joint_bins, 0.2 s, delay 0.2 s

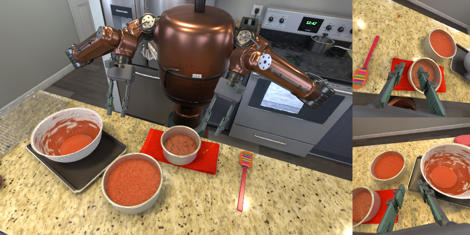R joints 52 57 -22 127 -125 101 48, 547 -190 190, 64 6 -77, 16 -99 6, 41. L joints 51 64 -23 128 -111 91 58, 511 184 186, 54 -20 -82, -12 -98 16, 42. Torso joints 423. Camera 1029 175 712, -70 -18 -70, -28 96 4

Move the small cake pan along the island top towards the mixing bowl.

149 114 101 119 132 126 153 76 138 123 113 124 127 134 141 77 128
